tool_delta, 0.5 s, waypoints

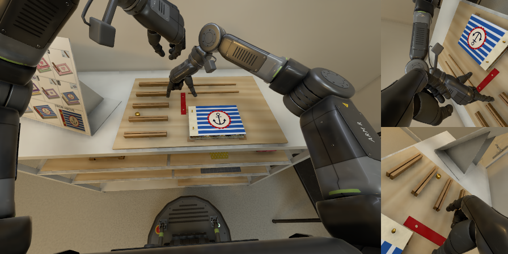R -35 356 408, 0 100 0, -100 0 -5, 68, tips 15 -10 123, 15 103 125, 6 44 74, -10 40 66, -21 39 60. L -65 176 373, -18 82 54, -98 -16 -9, 10, tips 15 -35 124, 21 -59 126, 4 -59 125, -12 -60 122, -28 -62 109. Base. Head -3 47. Camera 1270, 1 82 57, 100 -1 0

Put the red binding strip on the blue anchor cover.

R499494523500500500475t500513501i501475484m500500501r500500500l500500500 L500500500500501500501t501499499i500501499m500500500r500500500l500500500 B500500500 E500498
